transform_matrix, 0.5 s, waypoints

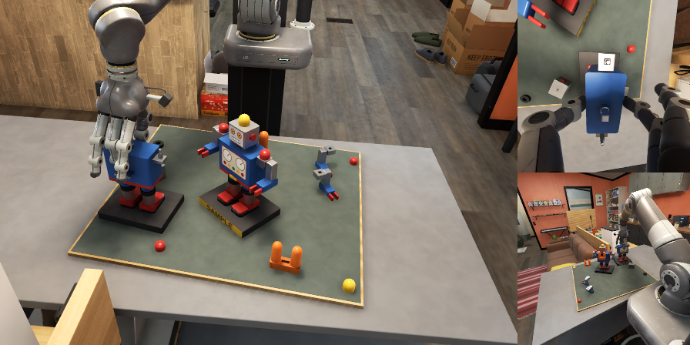R 719 -251 201, 6 -2 -100, 97 -23 6, 59, tips 0 -38 174, 30 95 176, 0 45 179, -30 95 176. Base. Camera 1499 43 752, -80 -1 -60, -4 100 5
matrix: 0.235 0.970 0.056 0.719 0.972 -0.235 -0.017 -0.251 -0.003 0.058 -0.998 0.201; gripper: 0.059; thumb: 0.000 -0.038 0.174; index: 0.030 0.095 0.176; middle: 0.000 0.045 0.179; ring: -0.030 0.095 0.176
base: 0.000 0.000 0.000

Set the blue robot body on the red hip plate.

matrix: 0.235 0.971 0.036 0.720 0.972 -0.235 -0.012 -0.251 -0.003 0.038 -0.999 0.204; gripper: 0.045; thumb: 0.000 -0.008 0.165; middle: 0.000 -0.009 0.158
